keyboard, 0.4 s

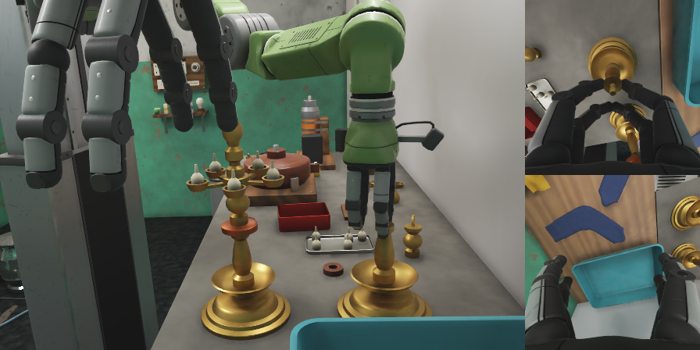R -70 49 288, 0 100 0, 31 0 95, 126, tips 18 -74 147, 18 74 147, -18 74 147, -18 -74 147. L 140 254 627, 0 100 0, -36 0 -93, 19, tips 18 17 146, 18 -18 146, -18 -5 142, -18 6 142. Base. Camera 391, -2 27 96, 100 6 0

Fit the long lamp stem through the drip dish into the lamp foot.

L> d8 w9 e39 x15
